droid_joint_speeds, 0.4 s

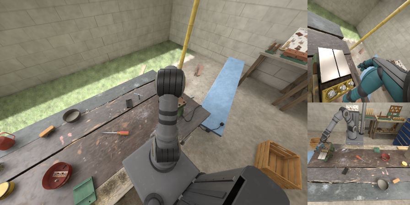R joints 36 24 -11 108 -34 15 47, 382 -378 973, -4 -4 -100, 46 -89 2, 76, tips 13 -5 104, 20 84 106, 5 83 105. Torso joints 593. Base. Head -38 52. Camera -2 111 1559, 49 -39 -78, -62 -78 0

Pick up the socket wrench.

[-0.64, 0.06, -0.08, -0.18, -0.08, 0.36, 0.56, 0.52, 0.000, 0.037, 0.001, 0.000, -0.037, 0.001, 0.000, -0.032, 0.000, 0.000, 0.000, 0.000, 0.000, 0.00, 0.00]
